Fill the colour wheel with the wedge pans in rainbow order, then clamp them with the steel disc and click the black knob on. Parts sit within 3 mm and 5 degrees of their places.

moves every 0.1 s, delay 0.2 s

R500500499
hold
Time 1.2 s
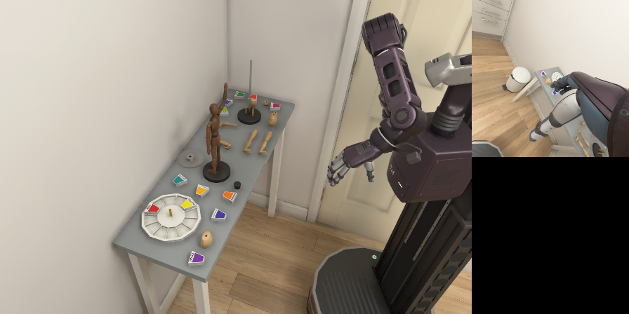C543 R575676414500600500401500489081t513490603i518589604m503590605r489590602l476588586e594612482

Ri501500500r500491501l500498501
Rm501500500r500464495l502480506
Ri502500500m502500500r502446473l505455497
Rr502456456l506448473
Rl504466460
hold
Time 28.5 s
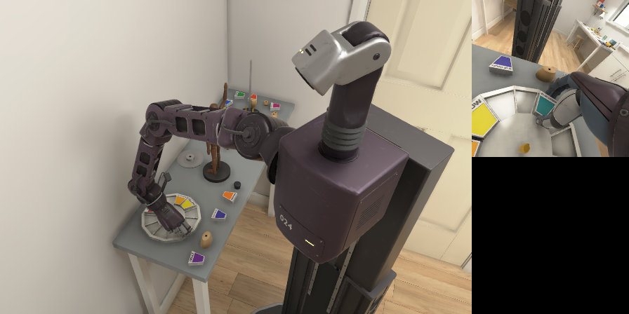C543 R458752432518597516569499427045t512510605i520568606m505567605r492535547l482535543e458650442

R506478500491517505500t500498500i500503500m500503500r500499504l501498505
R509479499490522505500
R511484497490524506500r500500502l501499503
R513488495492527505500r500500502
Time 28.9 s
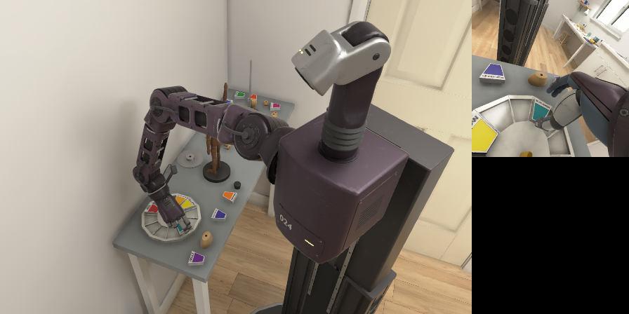C543 R460745432515599503553495415053t512507604i520572605m506572605r492534552l482533548e462641449

R513490494493529505500l500500501
R513491492495530504500r500500502l500500501
R513492491496531503500
R513494489498531502500
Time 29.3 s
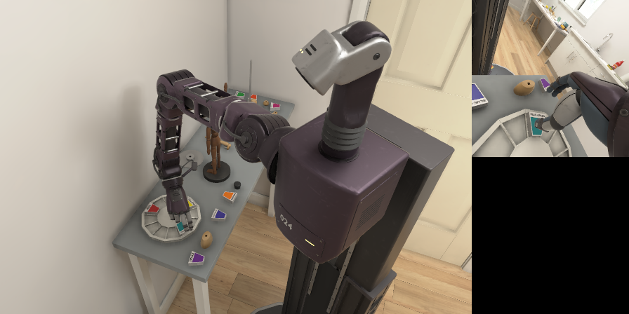C543 R465741430506599489519488403054t512506604i520573605m506572605r492534554l482533549e466635454

R513496487498532501500
R512498486499532500500
R512499485499533500500
R511500484500534500500
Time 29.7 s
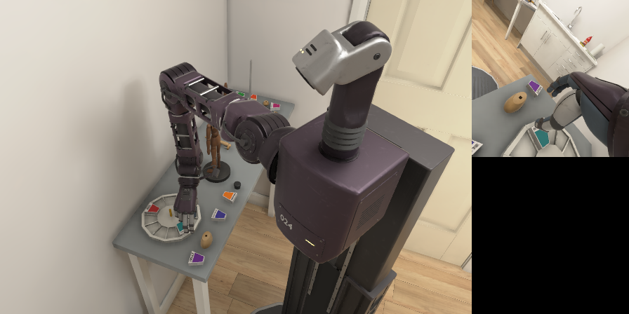C543 R469739425500599485478486403054t512506604i520573605m506572605r492534555l482533550e467633455

R511501483501535500500
R510503482501535500500
R509505482502535500500
R508506483503534500500
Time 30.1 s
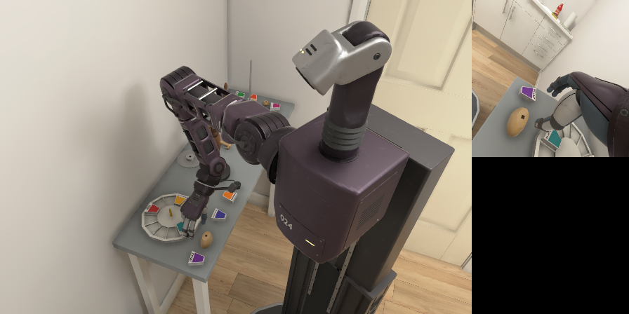C543 R474739419494599487438486423054t512506604i520573605m506572605r492534555l482533550e467638455

R506507483503533499500
R504507484503532498500e498530487
R502508484502530498500e499528488
R500507486501527497500e502523491
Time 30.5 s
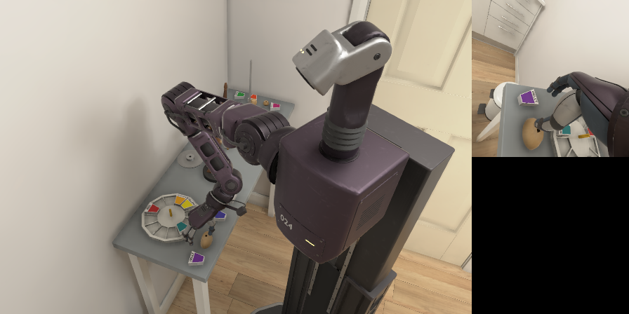C543 R476742413491599494410489457054t512506604i520573605m506572605r492534555l482533550e467649451

R499507487501525496500e508518499
R496506489500523495500e514514505
R495506490500521496500e519513509
R495504492500518496500e523512511
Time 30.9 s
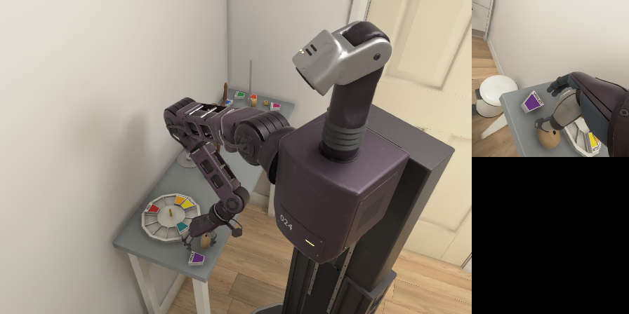C543 R476744409494600498401494489054t512506604i520573605m506572605r492534555l482533550e469657450

R495503492500516497500e526512512
R495501492500513497500e526511511
R495500494501510498500e525510509
R496500497e516506506
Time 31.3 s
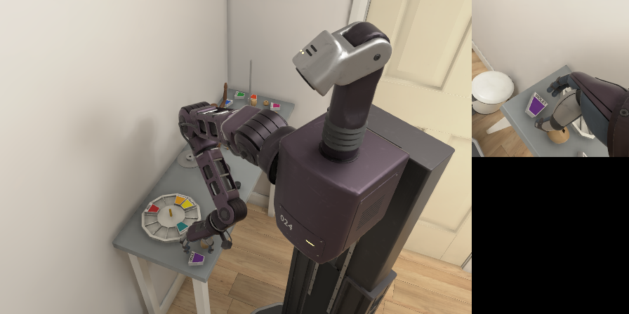C543 R474746406499600499401500512054t512506604i520573605m506572605r492534555l482533550e479662454

hold
R499500499500501501500
hold
hold
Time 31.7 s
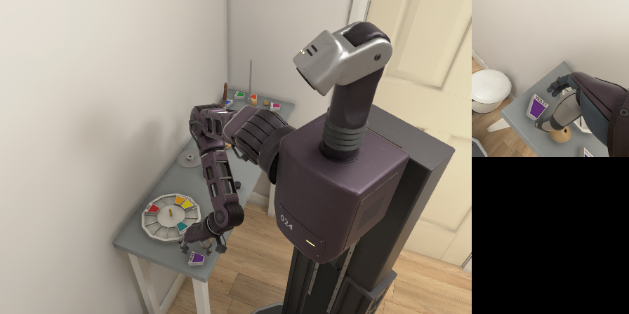C543 R473746406500600500401500516054t512506604i520573605m506572605r492534555l482533550e483663456

hold
R500501498
R499503498e505502501
R499509498e511506502
R499514499e515510501
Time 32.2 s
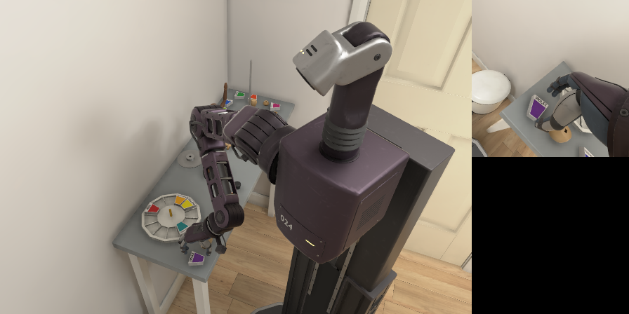C543 R473747406500600500401500517054t512506604i520573605m506572605r492534555l482533550e484664455

R499518499e518513500
R500517499t500506500i500495500m500495500e518512500
R500513499e516509501
R500507499i500495500m500495500e511505501
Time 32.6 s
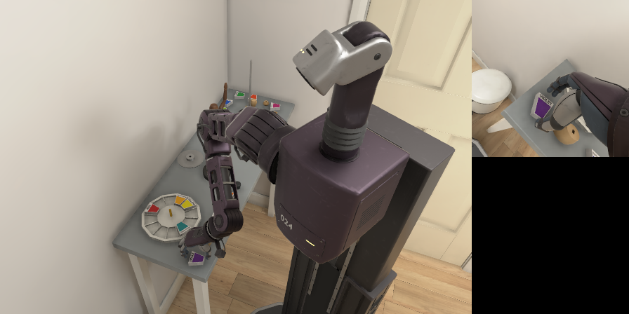C543 R473753406500600500401500517052t512507604i520572605m506572605r492534555l482533550e490669456

Rt500504500i500495500m500495500
Rt500504500i500495500m500495500
R500500499t500504500i500495500m500495500
R500499499500499500500t500499500i500499500m499500500
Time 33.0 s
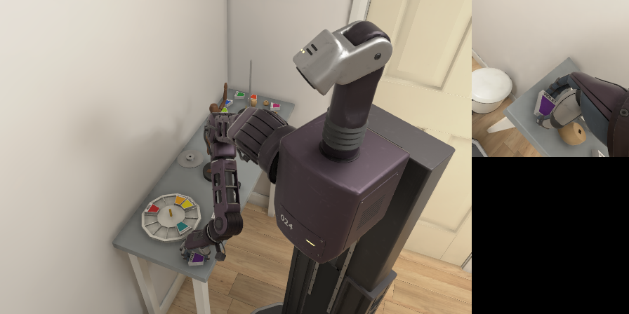C543 R473755406500600500401500517040t512512604i520565605m505565605r492534555l482533550e493670456

R500494499500498500500t501507499i499497499m500498499
R500488500499496500500t501514498i499494499m500495498r500500498l500500498e498489507
R497483503498493501500t501520497i499492499m500492498l501500498
R494481505498491501500t501518497r500500498
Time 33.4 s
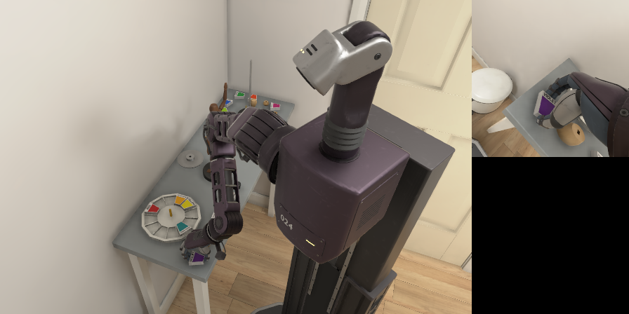C543 R473753406500600499401500514038t513513604i520564605m505564605r492534555l482533549e492668457

R490481508499489501500t501518496i499490498m500491498r500500498l501500498
R486483511499488501500m500490498r500500498
R482486515499486501500r500500498l500500498
R480488517500486500500r500500498l500500498
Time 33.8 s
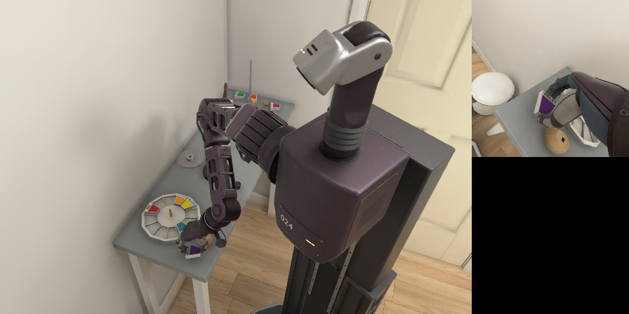C543 R469746409499600497400499501037t512514604i520564605m506564605r492534552l483533547e485657460

R478491518500485500500
R476493519501485500500r500500498l500501498
R474496520501484500500
R472498521501484500500
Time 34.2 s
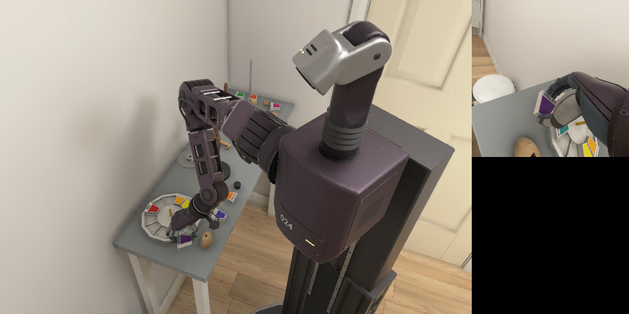C543 R461742416499600496402499481037t512514604i520564605m506564605r492534550l482533545e474643459

R473501520501484500500r500501498l500501499
R473502520501485500500
R474504519501485501500
R475505518501486501500
